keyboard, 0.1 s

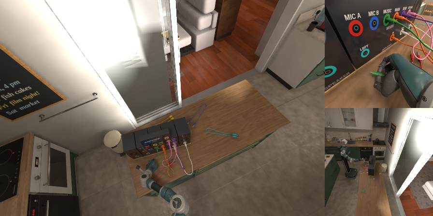R -305 1348 279, -37 83 42, 75 0 66, 1, tips 17 35 106, 20 56 108, 6 45 63, -10 42 56, -22 42 51. Base. Camera 2213, -12 84 53, 99 14 0

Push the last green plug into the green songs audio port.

> d12 r16 s2 e1 x1 ring 0 1 -1
